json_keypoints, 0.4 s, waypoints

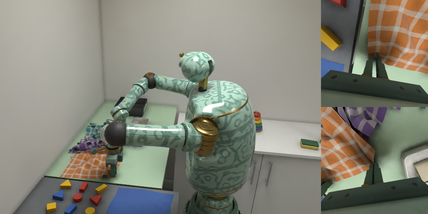R 513 -73 30, 0 0 -100, -9 -100 0, 2. L 493 112 14, 0 -1 -100, 11 -99 1, 11. Base. Camera 128 1188 857, 13 -91 -40, -99 -15 3
{"right": {"points": [512.6, -72.9, 149.7, 513.9, -62.4, 29.6, 512.0, -84.2, 29.7]}, "left": {"points": [492.5, 113.3, 133.6, 494.5, 97.2, 13.7, 491.2, 127.8, 13.5]}, "base": [0.0, 0.0, 0.000]}

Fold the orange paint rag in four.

{"right": {"points": [512.7, -72.3, 148.9, 513.8, -62.7, 28.8, 512.1, -82.6, 28.9]}, "left": {"points": [491.5, 118.1, 130.1, 494.3, 90.0, 10.4, 488.8, 143.2, 9.8]}, "base": [-0.3, 0.0, 0.000]}
